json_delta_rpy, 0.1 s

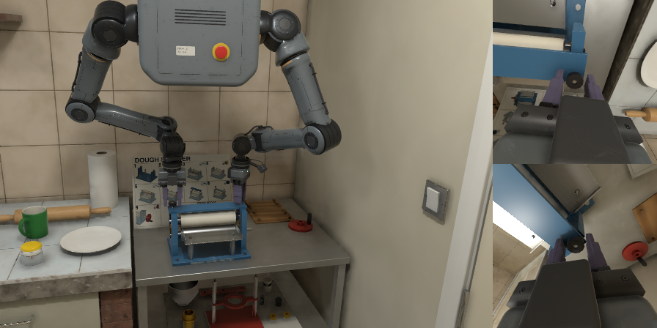R 201 -162 175, 1 0 -100, 92 -40 1, 39. L 170 85 176, 0 0 -100, -3 100 0, 39. Base. Camera -1299 46 761, 95 -14 -29, -14 -99 4

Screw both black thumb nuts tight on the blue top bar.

{"right": {"position": {"x": -0.1, "y": -0.1, "z": 0.3}, "rotation": {"roll": 0.1, "pitch": 0.3, "yaw": 11.1}}, "left": {"rotation": {"roll": 0.0, "pitch": 0.0, "yaw": 11.4}}}
